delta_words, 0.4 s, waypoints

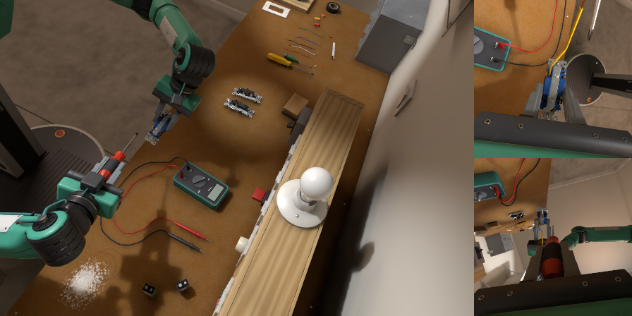R -183 666 365, 20 37 91, -95 -13 27, 25. L -99 746 556, -38 90 -23, -88 -28 39, 32. Camera 895, 12 85 52, 99 -14 0

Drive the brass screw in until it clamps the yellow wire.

R right 32 down 6 away 14 ccw 11 tipright 11 close 25 L up 1 away 1 tipaway 19 ccw 45 tipleft 11 close 32
